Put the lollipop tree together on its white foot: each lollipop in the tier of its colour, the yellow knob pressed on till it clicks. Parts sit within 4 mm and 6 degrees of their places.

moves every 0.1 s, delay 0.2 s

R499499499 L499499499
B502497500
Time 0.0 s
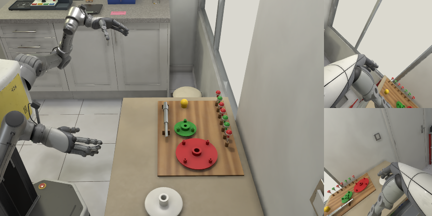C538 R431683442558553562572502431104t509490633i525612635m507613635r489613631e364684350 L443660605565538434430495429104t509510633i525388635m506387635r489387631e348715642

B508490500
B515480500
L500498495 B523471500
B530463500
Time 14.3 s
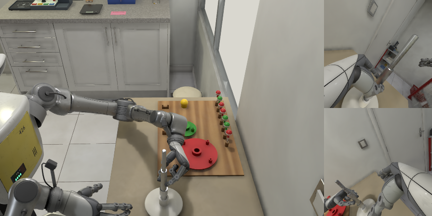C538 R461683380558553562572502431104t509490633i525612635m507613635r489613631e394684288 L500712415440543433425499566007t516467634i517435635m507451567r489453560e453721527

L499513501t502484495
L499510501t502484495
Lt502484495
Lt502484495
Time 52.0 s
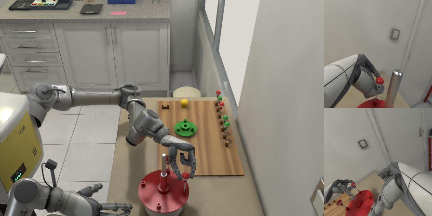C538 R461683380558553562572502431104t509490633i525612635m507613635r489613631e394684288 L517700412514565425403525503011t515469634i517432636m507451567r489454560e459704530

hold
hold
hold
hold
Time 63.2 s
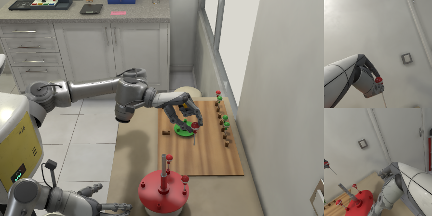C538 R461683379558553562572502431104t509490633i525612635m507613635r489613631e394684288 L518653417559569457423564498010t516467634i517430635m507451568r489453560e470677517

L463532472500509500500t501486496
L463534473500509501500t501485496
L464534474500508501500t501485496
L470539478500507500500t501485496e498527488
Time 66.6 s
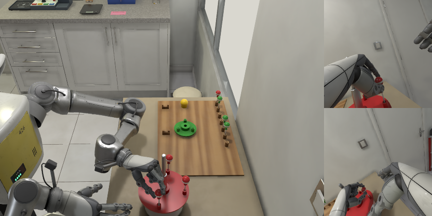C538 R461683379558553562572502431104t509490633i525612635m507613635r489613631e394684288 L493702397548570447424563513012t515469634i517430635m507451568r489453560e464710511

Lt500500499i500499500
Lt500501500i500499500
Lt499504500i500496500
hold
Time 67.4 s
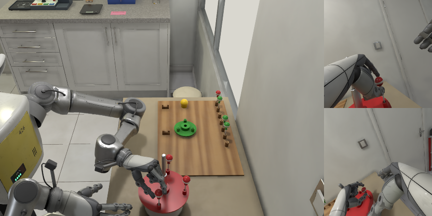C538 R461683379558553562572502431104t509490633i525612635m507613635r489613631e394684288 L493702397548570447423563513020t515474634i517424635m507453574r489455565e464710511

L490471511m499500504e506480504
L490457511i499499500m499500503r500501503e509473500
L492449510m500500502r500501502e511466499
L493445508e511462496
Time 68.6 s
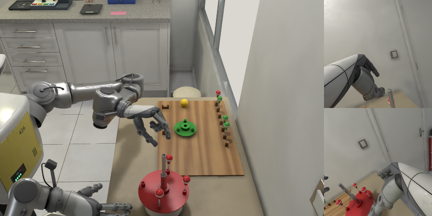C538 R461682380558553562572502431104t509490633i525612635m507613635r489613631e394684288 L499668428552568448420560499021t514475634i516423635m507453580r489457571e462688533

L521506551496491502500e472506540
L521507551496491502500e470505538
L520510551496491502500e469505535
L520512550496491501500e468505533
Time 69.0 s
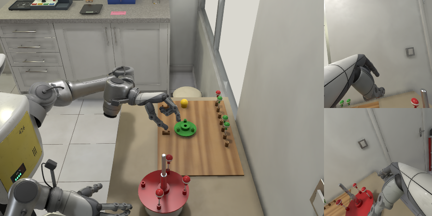C538 R461683380558553562572502431104t509490633i525612635m507613635r489613631e394684288 L508670450556567451419557485021t514475634i516423635m507453580r489457571e450690551

L520514549496491501500
L520514549496491502500
L520515549496492502500
L520515549495492502500e472502520
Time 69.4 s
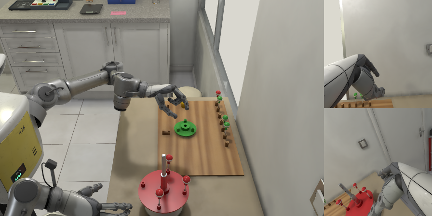C538 R461683380558553562572502431104t509490633i525612635m507613635r489613631e394684288 L517676472560565454420553472021t514475634i516423635m507453580r489457571e436691564

L519514550495491502500e475502516
L519514549496491502500e479501513
L520515548496491502500e482504510
L520515549496491502500e484505508
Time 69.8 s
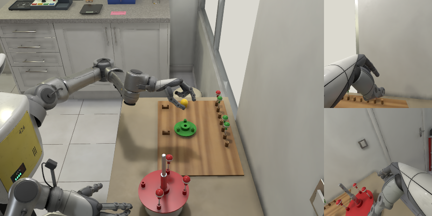C538 R461683380558553562572502431104t509490633i525612635m507613635r489613631e394684288 L526682493563564457423548459021t514475634i516423635m507453580r489457571e424691572

L520514549496491501500e487504506
L519514548496491501500
L519514549496491502500
L520514549496491502500
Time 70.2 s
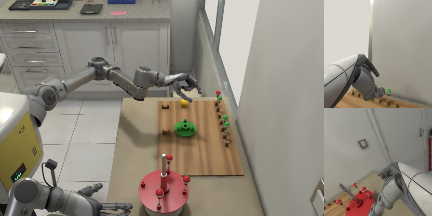C538 R461683380558553562572502431104t509490633i525612635m507613635r489613631e394684288 L535689514566564461427543447021t514475634i516423635m507453580r489457571e417693575

L520514548496491502500e497507500
L519515548496491502500e500505499
L519514548496491502500e504505497
L520514548497491502500e507507495
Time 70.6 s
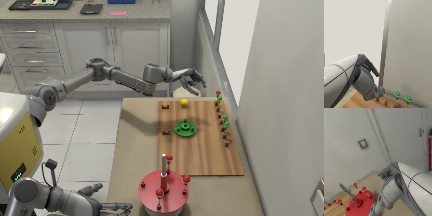C538 R461683380558553562572502431104t509490633i525612635m507613635r489613631e394684288 L545696535569564465433537435021t514475634i516423635m507453580r489457571e415694576

L520514548497491501500e509507494
L520515547496491501500
L522519542496491502500
L526525532496490502500
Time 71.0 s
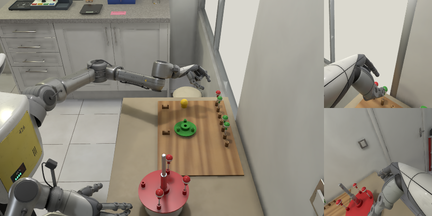C538 R461683380558553562572502431104t509490633i525612635m507613635r489613631e394684288 L554703557571564470441531426021t514475634i516423635m507453580r489457571e418697574

L526528519496491502500
L522525505497493502500
L513516497499495501500
L505506495500498500500
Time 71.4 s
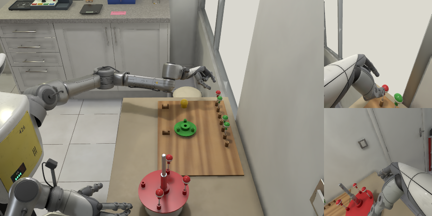C538 R462683380558553562572502431104t509490633i525612635m507613635r489613631e394684288 L564714567572565474449524418021t514475634i516423635m507453580r489457571e427704567

hold
hold
hold
hold
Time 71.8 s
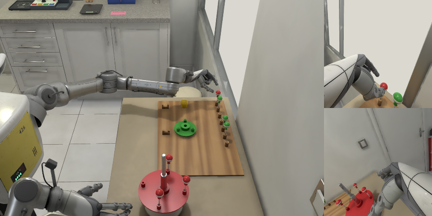C538 R461682380558553562572502431104t509490633i525612635m507613635r489613631e394684288 L566716566572565475450523417021t514475634i516423635m507453580r489457571e429706565

hold
L498498497
hold
L499498498
hold
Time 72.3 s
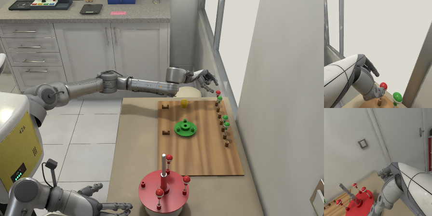C538 R461683380558553562572502431104t509490633i525612635m507613635r489613631e394684288 L566716565572565475450524417021t514475634i516423635m507453580r489457571e429706564

hold
L503505498
L509511497
L512515496
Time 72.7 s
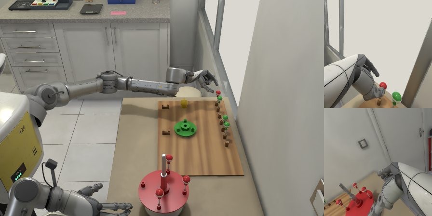C538 R461683380558553562572502431104t509490633i525612635m507613635r489613631e394684288 L566716565572565475450524417021t514475634i516423635m507453580r489457571e430707564

L511515495e511507487
L505508497500499499500
L500501499
hold
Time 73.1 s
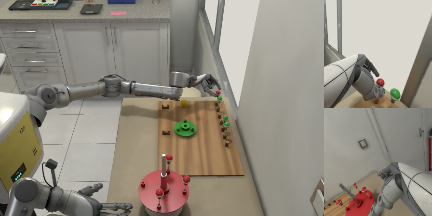C538 R462683380558553562572502431104t509490633i525612635m507613635r489613631e394684288 L571723564572565475450523417021t514475634i516423635m507453580r489457571e434710559

hold
hold
hold
L499498499t500498500i500503500
Lt500496500i500504500
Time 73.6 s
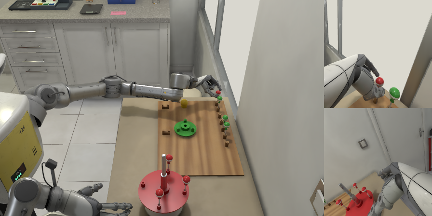C538 R462683380558553562572502431104t509490633i525612635m507613635r489613631e394684288 L571723564573564475451524416021t514475634i516423635m507453580r489457571e434710559

Li500504500
Lt500497500i500504500
Lt500497500i500504500
Li500504500
Lt500497500i500504500
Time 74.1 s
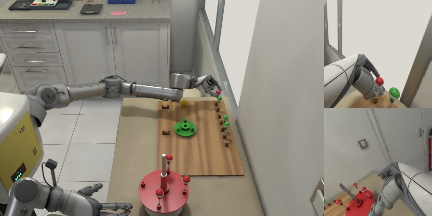C538 R461683380558553562572502431104t509490633i525612635m507613635r489613631e394684288 L571723564573564475451524416014t515471634i516427635m507453580r489457571e434710559

Lt500500501i499500500
Lt500496499i501505498r500500499
Lt501491497i502510497m500500497r500500497
L499494499t500494498i501506498
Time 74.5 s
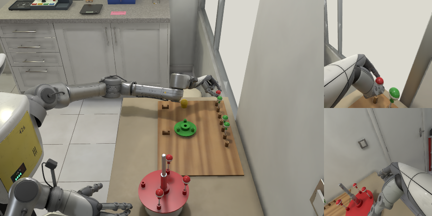C538 R461683380558553562572502431104t509490633i525612635m507613635r489613631e394684288 L571723564573564475451524416013t515470634i516429636m507453580r489457571e434710559

L499485499t500494499i500506499m500500496r500500497
L498473499t500494499m500500497r500500497
L496462497500501500500t500493499i501506499m500500497r500500497
L488463488500505500500t500492498i501507498m500500497r500500497
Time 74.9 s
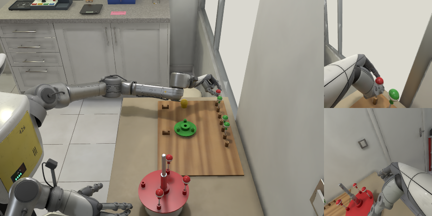C538 R462683380558553562572502431104t509490633i525612635m507613635r489613631e394684288 L572719564573564475451524416011t515469634i516431635m507453576r489457568e434707560

L476472473500510500500t500491498i501509498m500500497r500499497e483482520
L467483463500513500500t500490498i501510498m500500497r500499497e474486523
L463488459500515500500t501489497i502511497m500500497e473486522
L463490457500516501500t501487496i502513496m500500497r500499498e473485520
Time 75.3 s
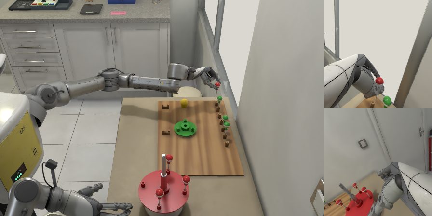C538 R462683380558553562572502431104t509490633i525612635m507613635r489613631e394684288 L565706556570564469443524421010t515469634i516431635m507453572r489456563e427700568

L463490456500516501500t501486496i502514496m500499497e477484517
L463491456500516501500t501485496i502515496r500499499e478483515
L463490457499517500500t501485496r499498499e481480513
L463490457499517500500t501485496i502515495e481479512
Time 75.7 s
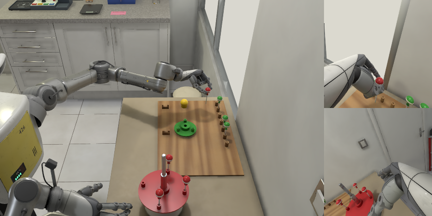C538 R461683380558553562572502431104t509490633i525612635m507613635r489613631e394684288 L549703538562564455428524435010t516468634i516431635m507452568r489455561e416694576

L463490457499516501500t501486496
L463490456500516501500t501486496
L463490456500516501500t501485496
L463490456500517500500t501485496
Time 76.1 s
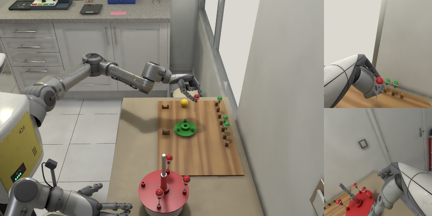C538 R461683380558553562572502431104t509490633i525612635m507613635r489613631e394684288 L534699520550564442415524453010t516468634i516432635m507452568r488453560e409686580

L463490456499517500500t501485496
L464490457499516501500t501485496e496478503
L464490457500516501500t501485496e498477502
L464490456500516500500t501485496e501478499
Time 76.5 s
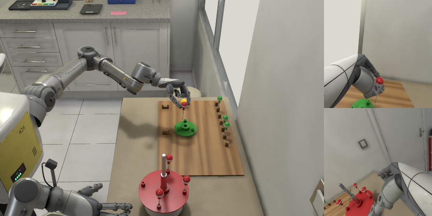C538 R461683380558553562572502431104t509490633i525612635m507613635r489613631e394684288 L518695501536564432407524473010t516468634i516432635m507452568r488453560e406678582

L464490456499516500500t501485496e504481497
L465490456499516501500t501485496e507485497
L466490455500516501500t501485496e512491496
L469492452500516500500t501485496e520498493
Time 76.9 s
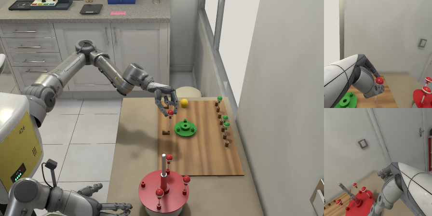C538 R461683380558553562572502431104t509490633i525612635m507613635r489613631e394684288 L503691482519565426403523495010t515468634i516432635m507452568r488453560e406671581

L473493450500517500500t501485496e529507488
L477494447500517500500t501485496e537515485
L481496445499516500500t501485496e544521479
L484496444499516500500t501485496e549522472
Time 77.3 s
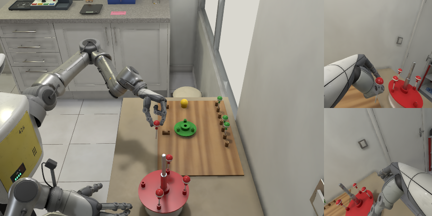C538 R461683380558553562572502431104t509490633i525612635m507613635r489613631e394684288 L490688462502565424404523517010t515468634i516432635m507452568r488453560e417673577

L487498443500516500500t500485496
L490498442500516500500t500485496
L491498442500515500500t500485496
L492503451500513500500t500485496
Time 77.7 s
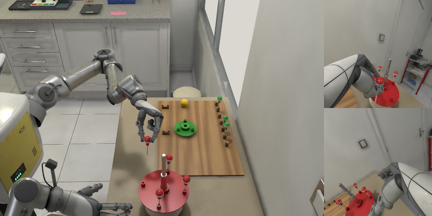C538 R461683380558553562572502431104t509490633i525612635m507613635r489613631e394684288 L484688438484565426411523539010t515468634i516432635m507452568r488453560e438682564

L494512466500509500500t500485496
L496515482499504500500t500485496
L497511494t500485496
L499506499t500485496
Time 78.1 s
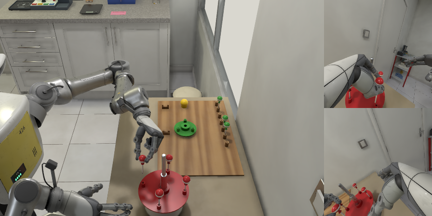C538 R461683379558553562572502431104t509490633i525612635m507613635r489613631e394684288 L481691421472565429418522553010t515468634i516432635m507452568r488453560e449688552

Lt500485496
Lt500485496
Lt500485496
Lt500485496
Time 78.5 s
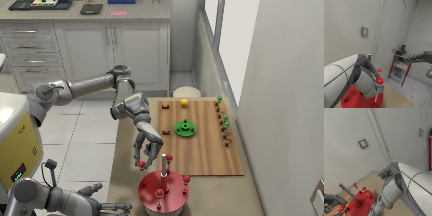C538 R461683380558553562572502431104t509490633i525612635m507613635r489613631e394684288 L481694420472564429418522553010t515468634i516432635m507452568r488453560e449690552

Lt500485496
Lt500485496
L498500502t500485496
Lt500485496
Lt500485496
Lt500485496
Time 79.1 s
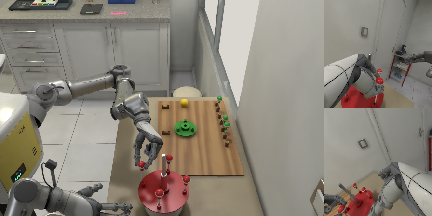C538 R461683380558553562572502431104t509490633i525612635m507613635r489613631e394684288 L481694420472564429418522553010t515468634i516432635m507452568r488453560e448690552

Lt500485496
Lt500485496
L499500500499501498500t500485496
L499500500498501497500t500485496
L499500501497500497500t500485496
L498500501497500497500t500485496
L498500500498500498500t500485496
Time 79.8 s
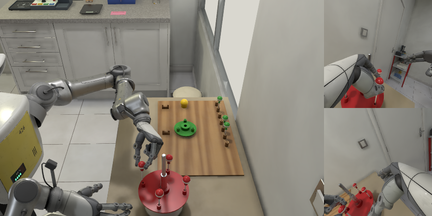C538 R461683380558553562572502431104t509490633i525612635m507613635r489613631e394684288 L481694420473564428419526553010t515468634i516432635m507452568r488453560e448692553

Lt500485496
Lt500485496
Lt500485496
Lt500485496
